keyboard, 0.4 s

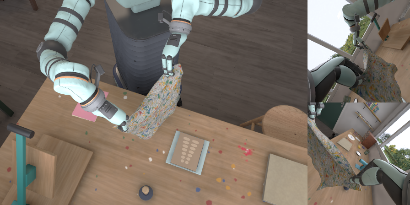R -84 668 274, 9 100 0, 82 -7 -57, 0, tips 22 34 106, 14 42 105, 4 38 104. L 58 639 437, 8 92 -37, 40 31 86, 1, tips 16 -35 103, 17 -52 107, 3 -44 104. Camera 968, 1 89 46, 100 -1 0

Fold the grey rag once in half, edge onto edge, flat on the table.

R> r2 s8 k2 j1 L> a5 f20 s9 i4 q20 j4 x1 thumb 0 -1 0
